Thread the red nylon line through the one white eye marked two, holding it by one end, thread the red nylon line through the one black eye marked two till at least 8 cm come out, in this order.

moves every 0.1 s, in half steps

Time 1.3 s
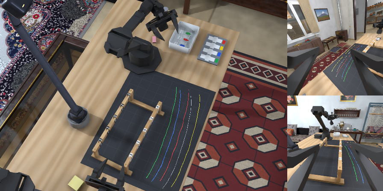C559 R471814367536508593593491465066 L531789502543508410414532461066

R502488500501500496500 L500496500500500498460
L505498497505502497460
L512504490511506494460
L522514475524516488460
L532526461540530480467
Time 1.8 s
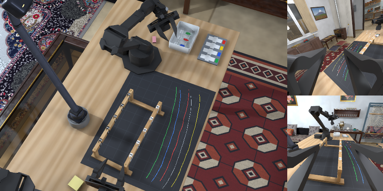C559 R471814367536508593593491465066 L533791500539513409413538468032

L539538447553544474500
L544546438562554467500
L546550436565562460500
L546550440564568455500
L541550444558572452500
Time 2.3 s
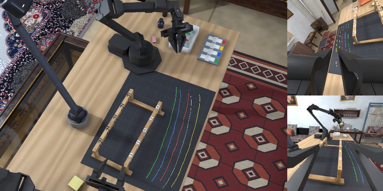C559 R471814367536508593593491465066 L540801488508545411424560524012

L538548449554574450500
L536548453548578449500
L535548459545580448500
L534548463538584449500
L532546466534584449500
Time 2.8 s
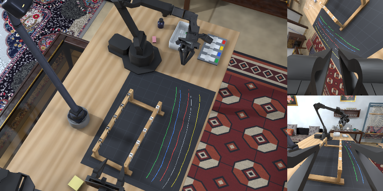C559 R471814367536508593593491465066 L545811480485570431469563571012

L531546470530586448500
L529548472528588450500
L528548474524590451500
L528546476522590453500
L528546478518590452500
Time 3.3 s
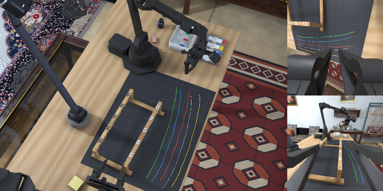C559 R471814367536508593593491465066 L550823475476588459538547579012

L528548478517592454500
L525552480515592456500
L523560481513594457500
L521568483510594459500
L521576485508596461500
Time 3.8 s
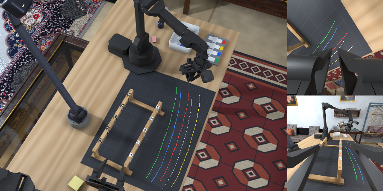C559 R471814367536508593593491465066 L554836471486598484593519532012

L516586488509590465500
L514592490507582469500
L511584492506562475500
L507568493503542482500
L505546495502522490500
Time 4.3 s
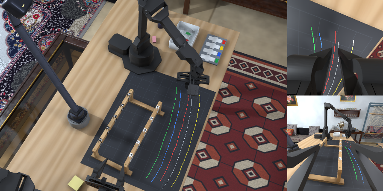C559 R471814367536508593593491465066 L556852470497600492599502487012

L505530497
L504516499498506498500
hold
L502500498498502498500
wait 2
L500498498
L501500494
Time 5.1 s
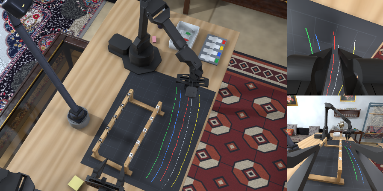C559 R471814367536508593593491465066 L556856469499600492598500482012

L498506488496500499500
L495512481
L494520473494500501500
L493526469494500501500
L494530473494498501500
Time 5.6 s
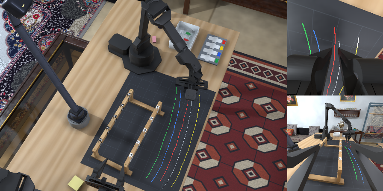C559 R471814367536508593593491465066 L555859466498599490598500482012

L495530479
L496524489
L497520493
L499512496
L499512496
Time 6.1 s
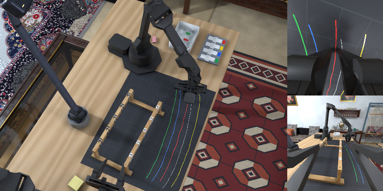C559 R471814367536508593593491465066 L554863464498599489598500482012

hold
hold
L499512496500500500487
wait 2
L505490495496500497503
hold
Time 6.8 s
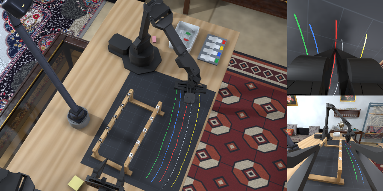C559 R471814367536508593593491465066 L554863464498599489599500483002

hold
hold
hold
R503482505495498495464 L503476494494500499500
R504478511487496492500 L501460494488498498500
R507476521475488492500 L500434490476498498500
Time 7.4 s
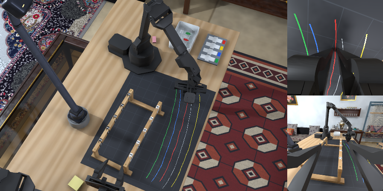C559 R471814367535510593593491466054 L554863464497599487598501483009

R509474534465480492500 L500410484464498500500
R515480545454474495500 L498394473451498504500
R520490552444470493500 L496382463440498507500
R524492554439470486500 L493374456434498508500
R524494554438470482500 L491370454434496510500
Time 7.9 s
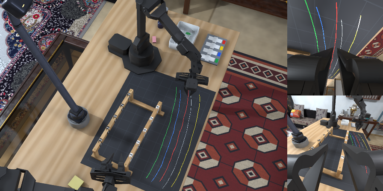C559 R473814375519539590598484486030 L553845459493591458598499482009

R526496555437472476500 L490376450447484518500
R528494557438474470500 L488390446463470527500
R530494557441474464500 L484416435480460535500
R530494557444476459500 L481442424492456539500
R532492558448476455500 L473462415498456540500
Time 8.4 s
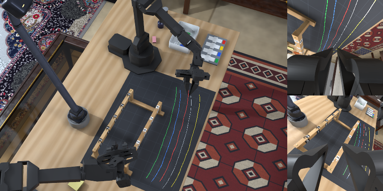C559 R477816385513568572595470512030 L551830450488578438599514499009

R534490556451476450500 L469476410501454543500
R535488558456476447500 L467484410501454543500
R538490556458476443500 L467490412501454543500
R536496556463476440500 L467494416503454543500
R536502556467474438500 L464498418503456543500
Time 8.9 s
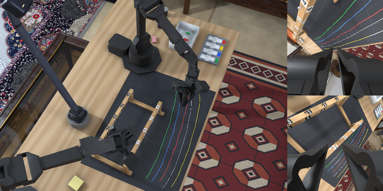C559 R483818397529583548575449542030 L543828433484575436581547535009

R540506565473474437500 L462500419503456543500
R547514574477474438500 L458504419503456543500
R554518585485474441500 L448510421503458543500
R559518592490476446500 L438514428504462539500
R556522582496484461500 L432508445501470531500
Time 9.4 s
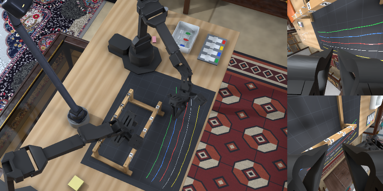C559 R492823411552574543542434562030 L533833419480574435547565559009

R554520569500490474500 L433498463499478522500
R545516550 L444496481496486512500
R537508534 L458496496
R527498522 L474490498496494501500
R518488517503500492500 L486482500
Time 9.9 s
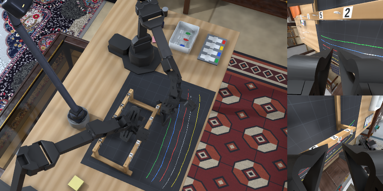C559 R499831420557569544533432565030 L522836415479573435534568565009

hold
R508478511 L496476497
hold
hold
L505478505495506493504
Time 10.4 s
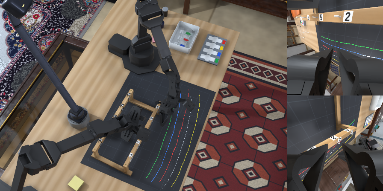C559 R500831421558569544533431565030 L521837415479573435533568566009

L515480519497514483500
L530484539501526470500
L545488560504538458500
L556494582510552447500
L565500599515564440500
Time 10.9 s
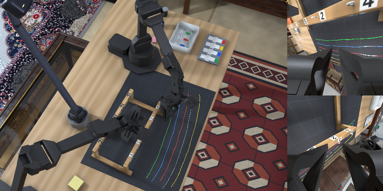C559 R500831421558569544533431565030 L527838423482579442558557559013

L572504610520570436500
L577506613524576439500
L577510615529578444500
L575516615532578450500
L575528615533576459500
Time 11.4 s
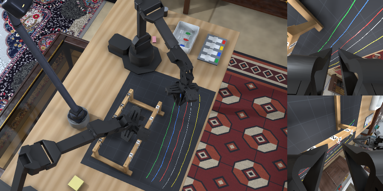C559 R500831421558569544533431565030 L541843445491593466596517522013

L574536613533568469500
L569544602528554478500
L557550586523540485500
L541546561515524492500
L529538537507514495500
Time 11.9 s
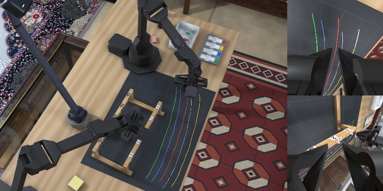C559 R500831421558569544533431565030 L554852465497599486599501485013

L517528519503506496500
L511520510
hold
hold
hold
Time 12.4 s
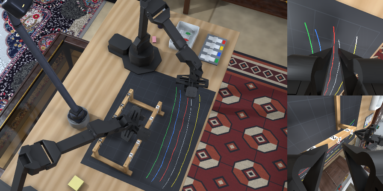C559 R500831421558569544533431565030 L555856467497599487598500483013

hold
L501502496
L499508492
L496516485500500498500
L495522481
L495528481
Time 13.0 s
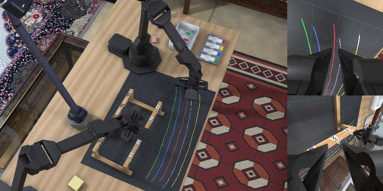C559 R500831421558569544533431565030 L555859465498599488598500483013

L496528487500500498500
L499524492
L499518494500498500500
L499514496
hold
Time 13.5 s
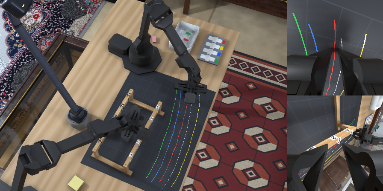C559 R500831421558569544533431565030 L554863464498599488599500483013

hold
L498504498498500500487
hold
hold
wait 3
L501488494494500499500
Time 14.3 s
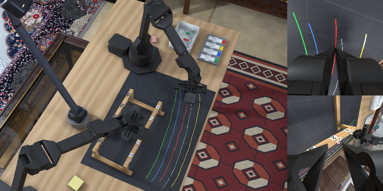C559 R500831421558569544533431565030 L554863464498599488599500483000

L502470490488500500500
L498444486478500501500
L495414479465500503500
L494392473453500505500
L495382467442498507500
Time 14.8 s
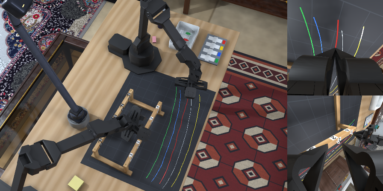C559 R500831421558569544533431565030 L553855462495596474598501482000

L494376461434498508500
L493374456431494512500
L490378450445482518500
L487390443463470527500
L482416432483460534500
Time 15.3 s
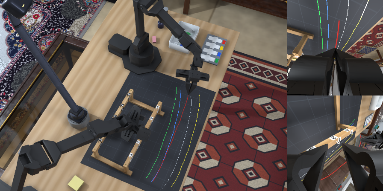C559 R500831421558569544533431565030 L552835454488580441599506489000

L482436422494458538500
L476454417498456540500
L475468415501456543500
L473482415501454543500
L471488414503454543500
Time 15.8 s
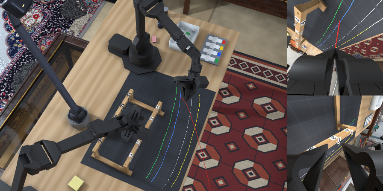C559 R500831421558569544533431565030 L546828439484576437590537522000

L467492414503456543500
L467496416503456543500
L462498417503456543500
L458502419505456543500
L446506421506458541500
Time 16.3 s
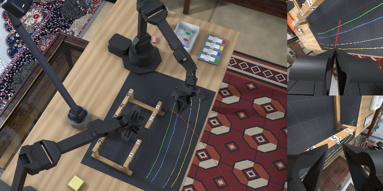C559 R500831421558569544533431565030 L539830426481574436565558548000

L434510427504462539500
L430506445501470531500
L431500465499478522500
L446498485498486512500
L460496496497492506500
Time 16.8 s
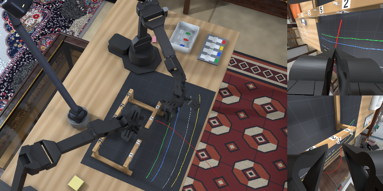C559 R500831421558569544533431565030 L526834415478572435537568563000

L476488498496496501500
L486480498
hold
hold
hold
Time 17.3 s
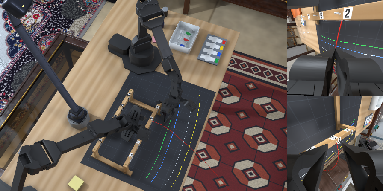C559 R500831421558569544533431565030 L522836415478573435533568565000

hold
hold
hold
hold
hold
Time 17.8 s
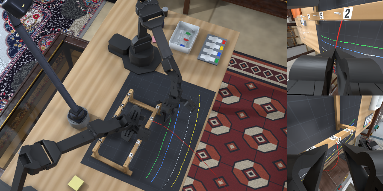C559 R500831421558569544533431565030 L522836415478573435533568565000

L494474497
L490468498492502497500
L488462498490502496500
L488460496
L488464496490502496500
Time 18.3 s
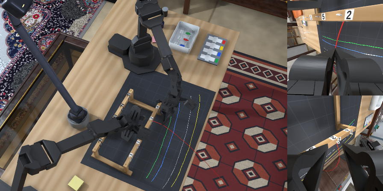C559 R500831421558569544533431565030 L522834415478572434534569564000

hold
hold
hold
L492476497
hold
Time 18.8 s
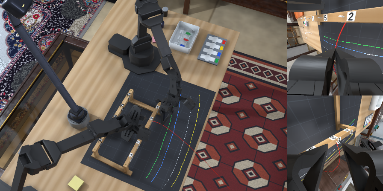C559 R500831421558569544533431565030 L521834415478571433534569563000

hold
hold
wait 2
L494474497
L492470497492502497500
L490464496
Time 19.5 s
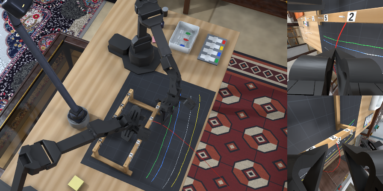C559 R500831421558569544533431565030 L521833415478571433534570563000

L486460496490504496500
L486460496
L488462496
L490466496492502497500
hold
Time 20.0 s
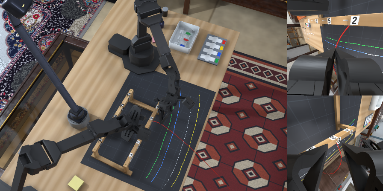C559 R500831421558569544533431565030 L520831415478570433535570562000

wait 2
L496472497
L494468497492502497500
L490464496490502496500
L488460498490504496500
L488460498490504496500
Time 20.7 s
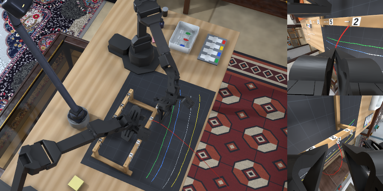C559 R500831421558569544533431565030 L519830415478570432537571560000

L490464498490502496500
L492468499
hold
hold
hold
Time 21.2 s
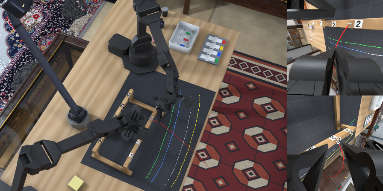C559 R500831421558569544533431565030 L518828415477569431537571559000

hold
hold
hold
hold
hold
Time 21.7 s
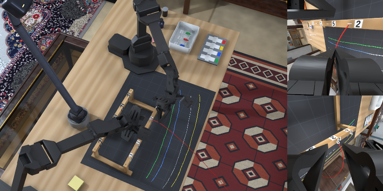C559 R500831421558569544533431565030 L518828415477569431537571559000

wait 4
L499484496496500499500
L501492494498500500500
L501494494
hold
L501492494
hold
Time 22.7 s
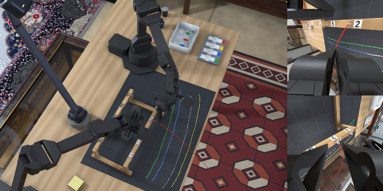C559 R500831421558569544533431565030 L518829415477569432537571560000

hold
L503492494498500500500
L505496495
hold
hold
hold
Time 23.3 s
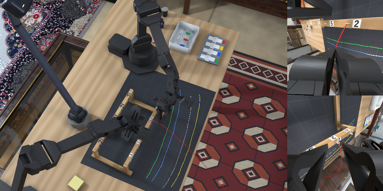C559 R500831421558569544533431565030 L518830415477570432537571560000

hold
hold
L500484498496500499500
L498482502494500499500
L495484505
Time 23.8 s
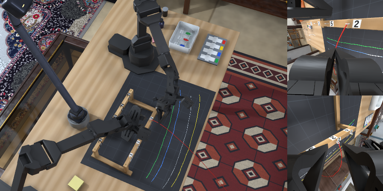C559 R500831421558569544533431565030 L518830415477570432537571560000

L493488507
L493490509
L491494509
L488496510
L486494510
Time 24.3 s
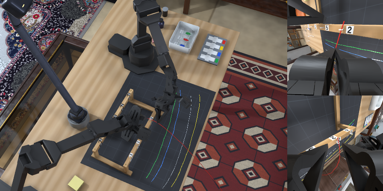C559 R500831421558569544533431565030 L516833417477570432537571560000

L482490511
L480486511
L478484511
L478482511
L480482511
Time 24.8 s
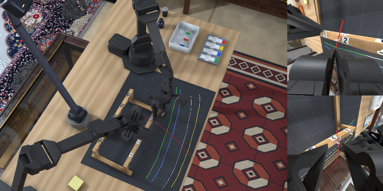C559 R500831421558569544533431565030 L512835420477569432537571560000

L482482509
L487482506
L491482503
L494480501
hold
